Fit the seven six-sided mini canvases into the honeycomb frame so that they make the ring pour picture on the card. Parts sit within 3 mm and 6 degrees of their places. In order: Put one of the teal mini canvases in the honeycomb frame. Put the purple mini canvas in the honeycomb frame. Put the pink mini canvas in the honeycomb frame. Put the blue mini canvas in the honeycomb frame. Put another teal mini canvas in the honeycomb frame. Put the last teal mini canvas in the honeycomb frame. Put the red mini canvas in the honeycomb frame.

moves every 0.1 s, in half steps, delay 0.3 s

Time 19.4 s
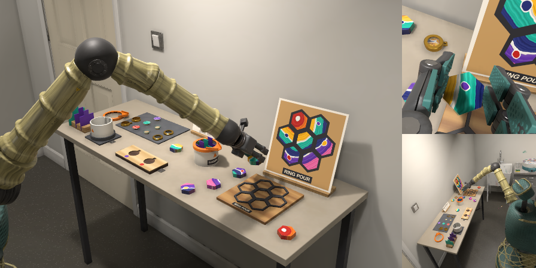C525 R552695618551564557574501432049e430585554

R548538430500506500500e534538480
R530540456
R512530478
R502512494
hold
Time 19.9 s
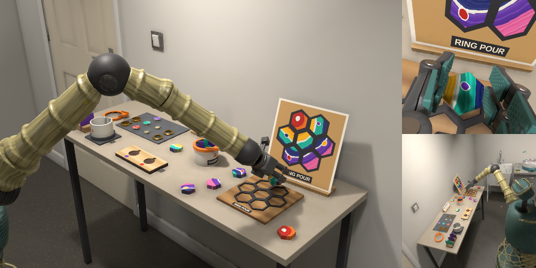C525 R567704597554564554570501429049e438594548

hold
hold
hold
hold
R494498502
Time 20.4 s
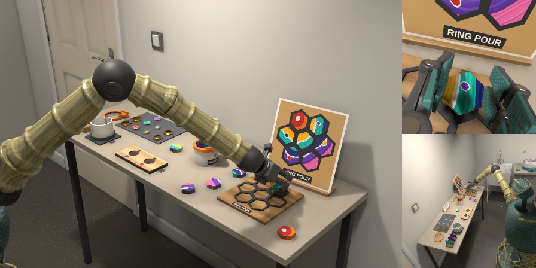C525 R568707595555564554570501428049e440597546

R494498502
hold
hold
hold
R504514498
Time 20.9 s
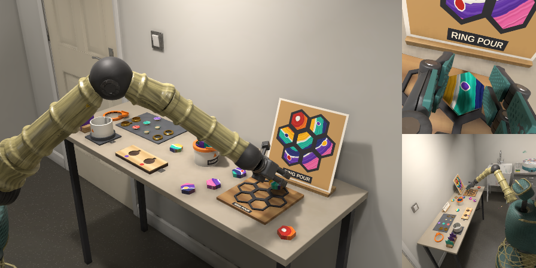C525 R566705596555564554570500428049e440596545

R502520504
R500520504
R498514502
R496510502
R498508502
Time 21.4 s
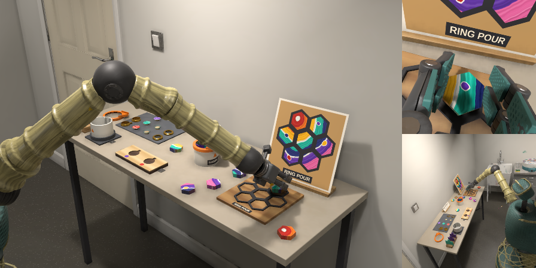C525 R568710596555564554570500428049e442599545

hold
hold
R496498500
R498494500
R498492500
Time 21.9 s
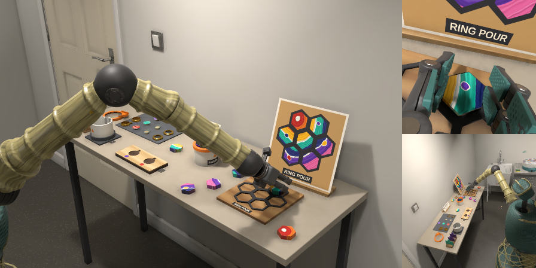C525 R568711596555564554570500428049e443600543

hold
R496498500
R496504500
R498506502
R498508502
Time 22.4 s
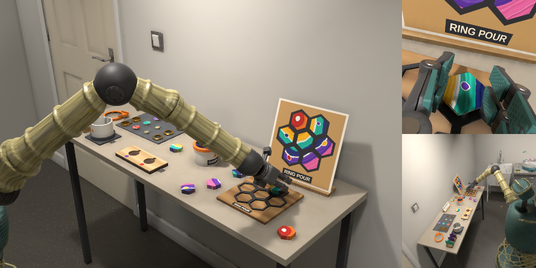C525 R568711596555564554570500428049e443600544

hold
hold
R498498500
R498492500
hold
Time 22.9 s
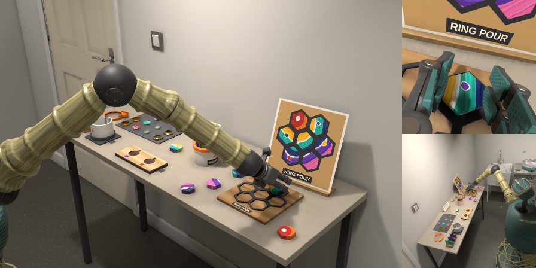C525 R568711596555564554570500429049e443601543

hold
R496500502
R498504502
R498506500
R500506498
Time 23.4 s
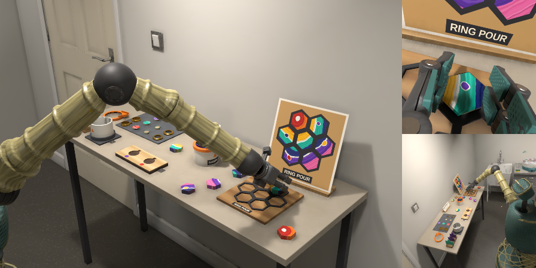C525 R567711596555564554570500428049e443600544

hold
hold
R498500500
R498494500
R500492500
R500494500
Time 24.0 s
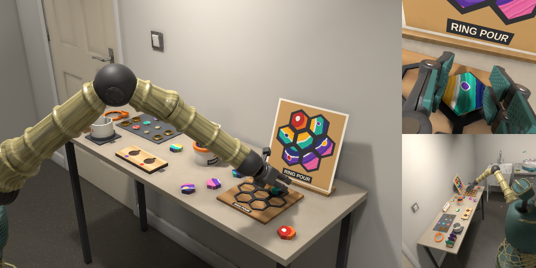C525 R567711596555564554570501428049e443600543

R498500500
R498504500
R498506500
R500506500
R500506500
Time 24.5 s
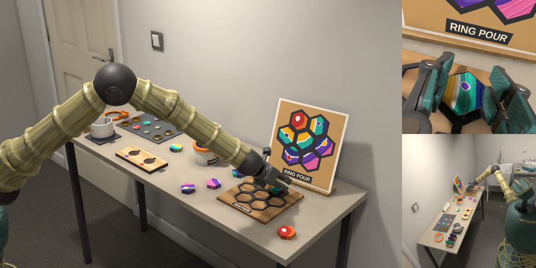C525 R567711596555564554570500428049e443600543

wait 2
R498504500
R500502500
R502500500
R504500500
hold
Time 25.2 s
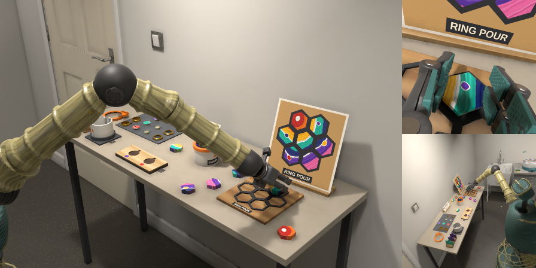C525 R567711596555564554570500428049e443601543

hold
hold
hold
hold
hold
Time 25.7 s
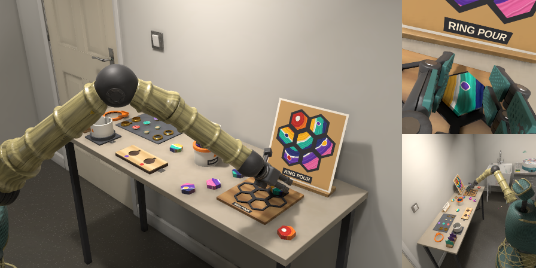C525 R568712596555564554570501428049e443601544

R500498500
hold
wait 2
R500502498
R498504500
R498506500
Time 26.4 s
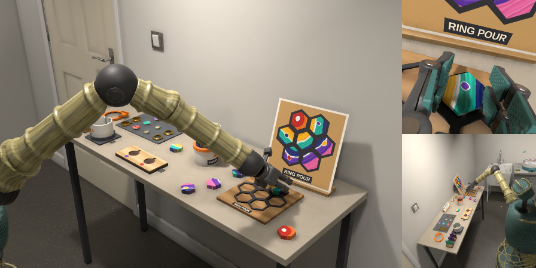C525 R568711596555564554570500428049e444601544

R500506500
hold
hold
R500504500498500500510
R500504500500500500506
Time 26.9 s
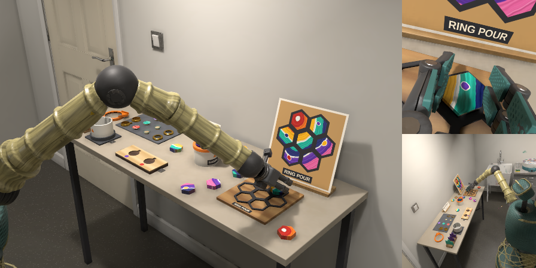C525 R568712596555564554570500428049e444602543

R500502500
hold
hold
hold
R498492500
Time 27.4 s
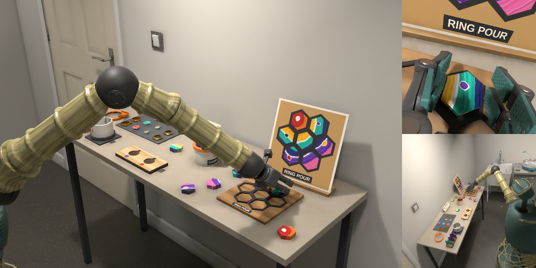C525 R569713596555564554570500429055e444602542

R498476500
R484460502500496500500
R458450508498488500500
R430452512498478500513
R406462516498470502500e460456490
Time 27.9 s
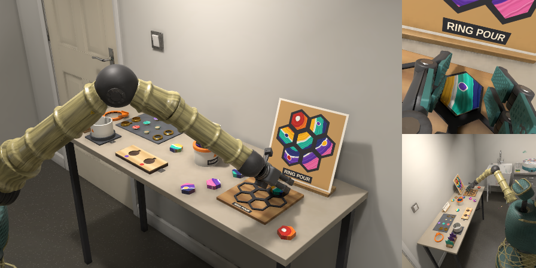C525 R569710595555564554570500429055e443601543

R390474518498464502500e462462486
R386484520498462502500e464464502
R386492518498462502500e466466540
R390496516496462502500e466466576
R392502516496462504500e468470576
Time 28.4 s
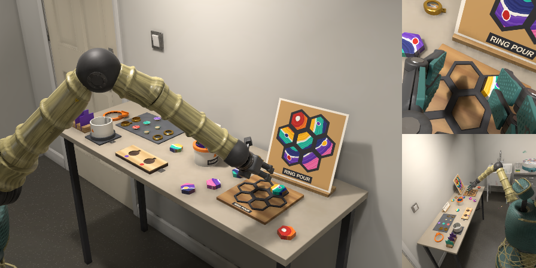C525 R547701599540565564585500448068e432588541

R394506514498462504500e470476572
R394512510498462502500e472480548
R390510516498462502500e472482544
R388510518498462502500e472484550
R390516516496462502500e476486538
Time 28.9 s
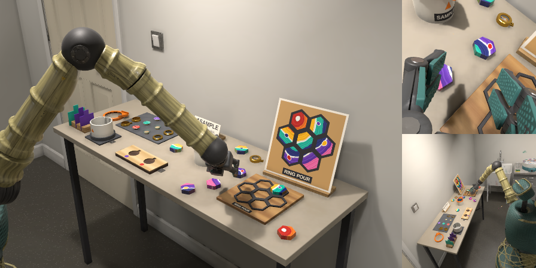C525 R517701603516567572598499479068e422579556

R404526512496468502500e486492516
R432528508498476502500e500498504
R460524506500486502500e506504502
hold
hold
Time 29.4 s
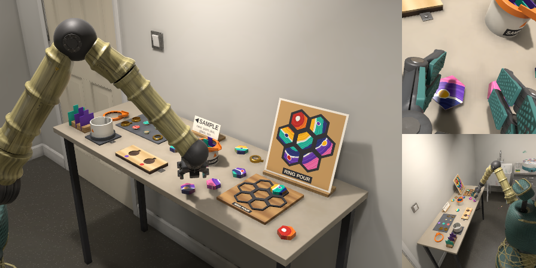C525 R490705607494569572600499509068e415574564

R498498500500498500500
hold
hold
hold
R498500500
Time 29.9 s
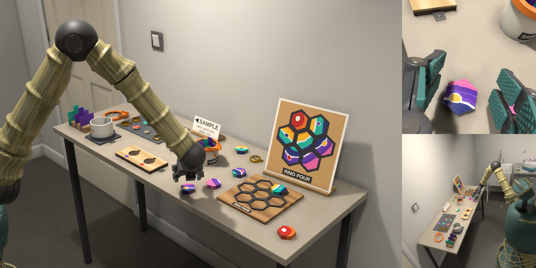C525 R487707607490569572599500514068e416575564

R500502500
hold
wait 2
R498520500
R498538502500498500500
R500538500
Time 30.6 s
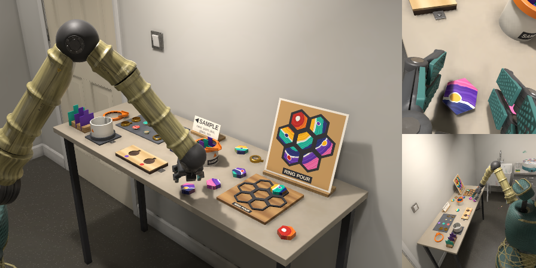C525 R487708607490569571599500514068e416575564

R500524500
R496510500
hold
hold
hold
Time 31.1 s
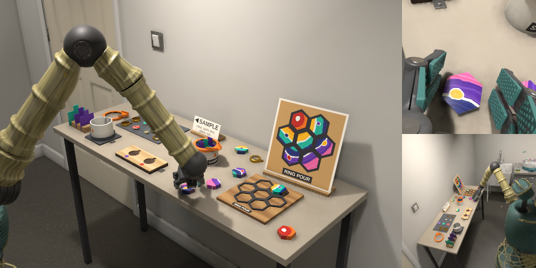C525 R487715607489569571599500515068e421579563

R500498500500500500476
hold
hold
R498500502
hold
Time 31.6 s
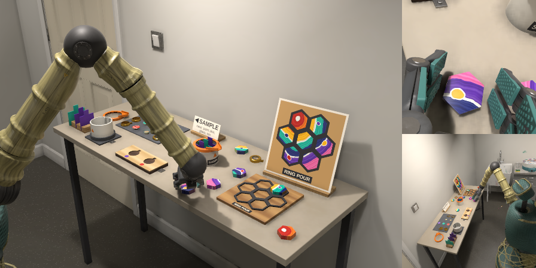C525 R487715607489569571599500515058e421579563

R498500500500500500492
R500492500
R500476500
R504464500500506500500
R512462496500518500500e470478508
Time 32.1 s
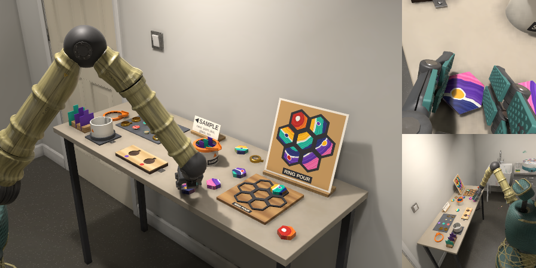C525 R487715607489569571599500515049e421579563

R524468492500528500500e472480506
R530476490500534500500e474482512
R532484488500536500500e474488544
R534488488498538498500e476492550
R534490490498538498500e478490530
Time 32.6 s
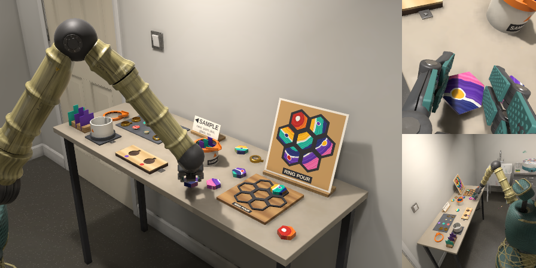C525 R491707606500569572600500500049e415574564

R532490488500540500500e480490514
R534490486500540500500e482492514
R534492490500538498500e482492516
R532492490500538498500
R532494488500538500500
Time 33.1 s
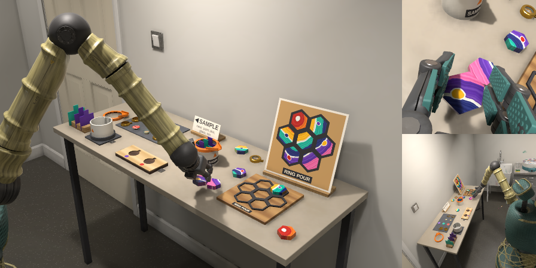C525 R500704603525569568594501465049e410572572

R534492488498538500500
R534494488498538500500e484500538
R532496488500538498500e486502542
R532496488500540498500e488504544
R532496488498540500500e488508548
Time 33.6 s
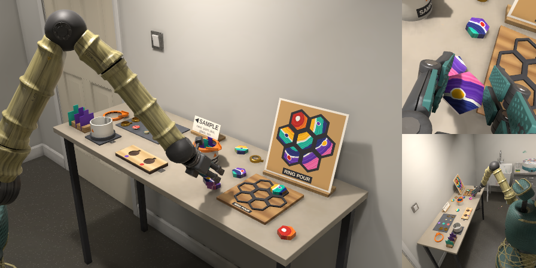C525 R510702600547570555576500435049e406570577

R534496488498538500500e488512554
R534496488500538498500
R534496488500538498500
R532496488500538500500
R532496488498538500500
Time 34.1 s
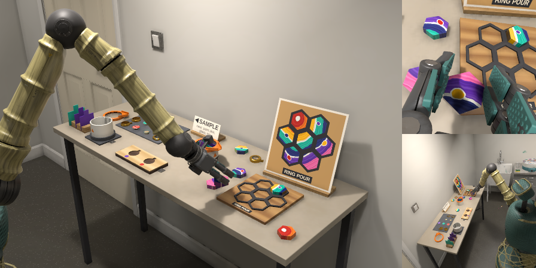C525 R519702596563570535548500412049e403572589

R532496490498538498500
R532498490498538500500
R532498488500538500500
R532498484500538498500
R532498488500538498500
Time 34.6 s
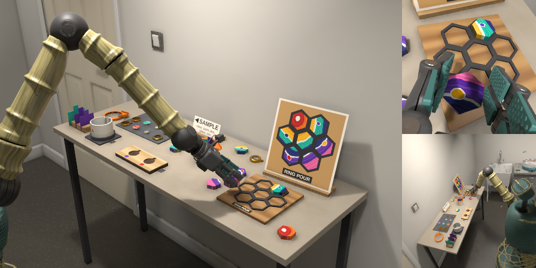C525 R528701593571570510514500401049e401577601

R532498492498538500500
R532498488498538500500
R532500486500538500500
R532500488500538498500
R532500488498538500500e532528508
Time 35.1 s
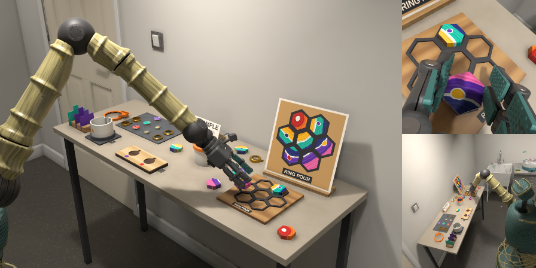C525 R537701589570570485478500402049e404582608

R532502488498538500500e538528498
R532500486500538498500e542528494
R532502488500538498500e546528484
R530502490500538500500e550530478
R532502486500538500500e554534472
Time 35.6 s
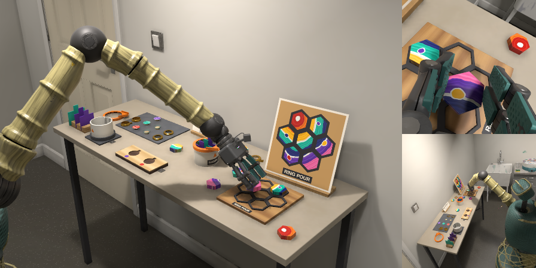C525 R546701586560570461445500416049e413589610

R532502488500538500500e554540478
R532504488500538498500e554544480
R530506490498536498500e558548474
R530506488498536500500e562552468
R532510486500538500500e564560466
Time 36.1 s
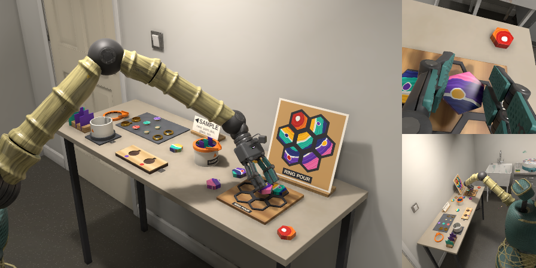C525 R554702582542570442419500441049e426598604

R528512490500534500500e556562474
R520516492500524500500e542554484
R512512496500514498500e526534490
R504504498500506498500e512514494
hold
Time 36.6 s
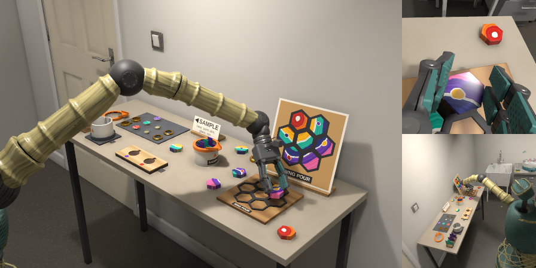C525 R563705579520570432404499471049e442613596

hold
hold
hold
R498508502
R496520504
R498524504
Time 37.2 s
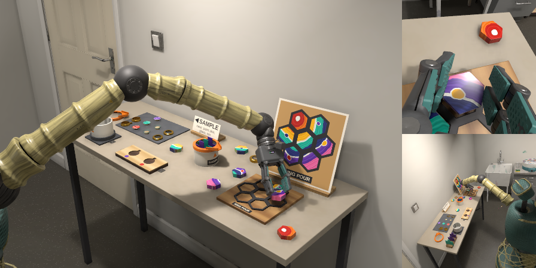C525 R564707579518570431403500475049e446617595

R498518502
R498512500
R498508498
hold
R498500500
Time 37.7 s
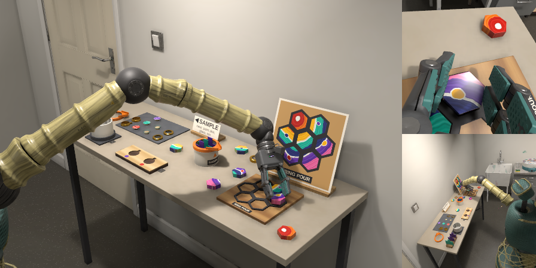C525 R564711579518570431403500475049e447620596

hold
hold
R498500500500500500510
R498500500500500500506
hold
hold
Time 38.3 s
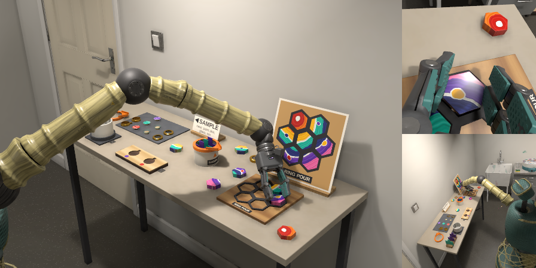C525 R563713579518570431403500475049e447620596

R498488500
R498474500
R488460508500494500500
R470450520500484500500
R446450534500476500513
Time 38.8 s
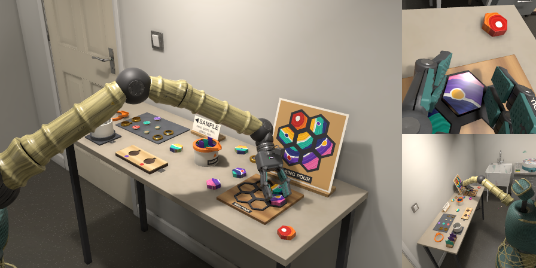C525 R563712579518570431403500475055e447620596

R428460546498468500500e422410522
R420476552498464500500e416416526
R418486554500462500500e416422522
R420494548500462502500e418432516
R420498550500462502500e420440518
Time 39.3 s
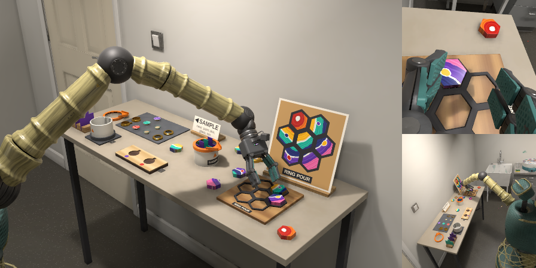C525 R551701587532569435410500456068e434603598

R418502552500462500500
R420504552500462500500
R420510552500462502500
R420516552502462502500
R430524546502468502500
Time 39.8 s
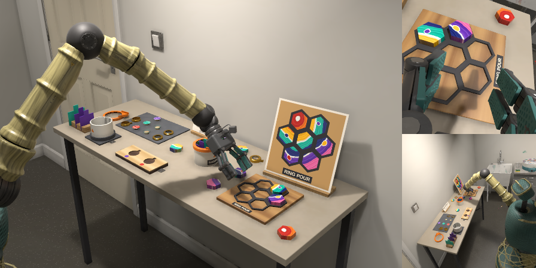C525 R530701601554569451432500426068e412585604

R448530532500476502500
R472526518500486500500e470510542
R490514506e486508524
Re500502502
hold
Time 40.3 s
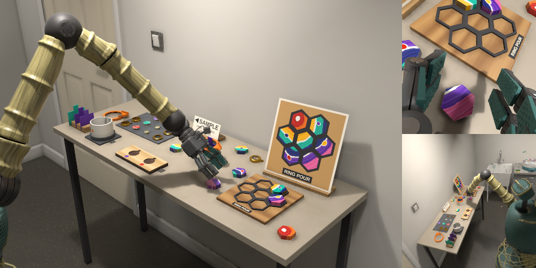C525 R512706612565569468456500410068e393579614

hold
hold
hold
R500498502
hold
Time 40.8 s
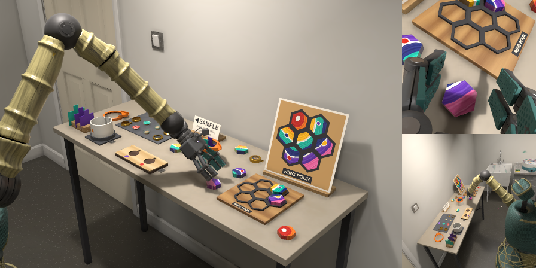C525 R512707613566569469457500410068e392581617

hold
hold
R498522498
R496544498
R498546500
R498528502e502524530
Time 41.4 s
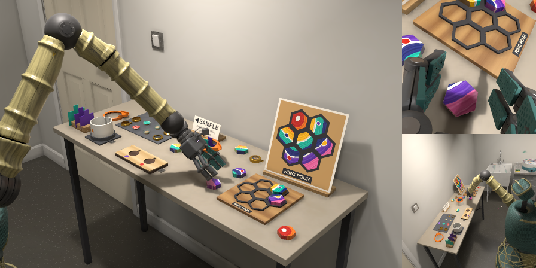C525 R512707613566569469457500410068e392580617

R498510500e502510514
Re500502504
hold
hold
R498498500500502500476
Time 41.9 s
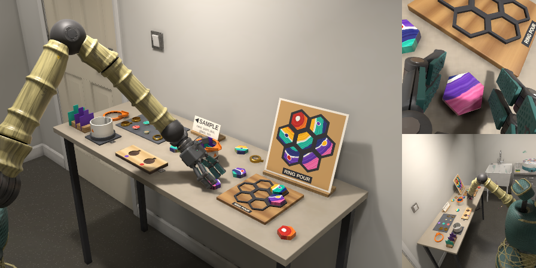C525 R512716613566569469457500410068e393587625

hold
R500500500
hold
R500498500
R500484500
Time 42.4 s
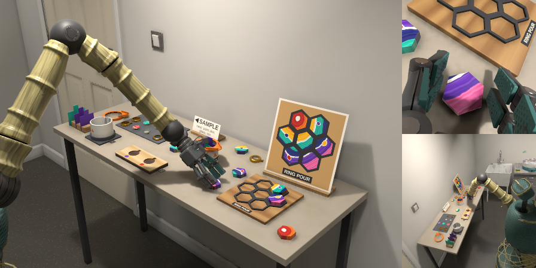C525 R511716613565569469456500410052e393587625

R500466498500498500492
R506446492500494500500
R514436484500486500500e490458444
R528440474500476500500e490464452
R538452464500468500500e492480472
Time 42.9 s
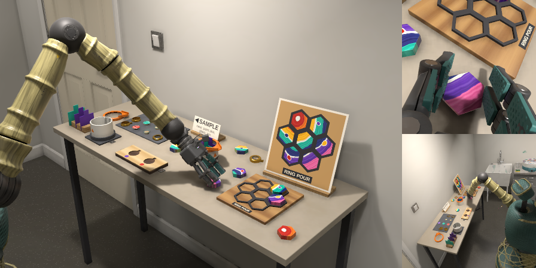C525 R512712613565569469457500410049e393584622

R540470462500468500500e488504514
R534484466500472500500e478540580
R530490470500472500500e475576628
R532488470500468500500e492586616
R536490466500466500500
